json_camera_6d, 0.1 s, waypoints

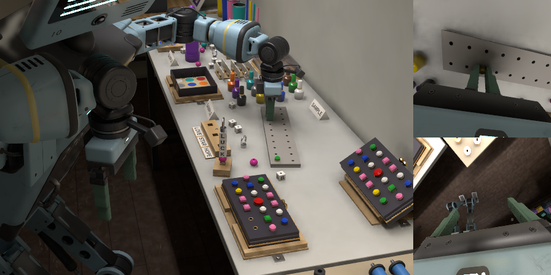R -152 94 980, 0 87 50, -23 48 -84, 110. L 191 -68 1734, -1 87 49, -1 49 -87, 14. Base. Camera 827, 0 -87 -50
{"right": {"position": [-0.152, 0.094, 0.980], "rotation": [0.972, 0.115, -0.205, -0.235, 0.482, -0.844], "gripper": 0.110}, "left": {"position": [0.191, -0.068, 1.734], "rotation": [1.000, 0.009, -0.006, -0.010, 0.495, -0.869], "gripper": 0.014}, "base": [0.000, 0.000, 0.000]}

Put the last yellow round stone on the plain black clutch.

{"right": {"position": [-0.152, 0.094, 0.980], "rotation": [0.972, 0.115, -0.205, -0.235, 0.482, -0.844], "gripper": 0.110}, "left": {"position": [0.191, -0.071, 1.732], "rotation": [1.000, 0.009, -0.006, -0.010, 0.495, -0.869], "gripper": 0.000}, "base": [0.000, 0.000, 0.000]}
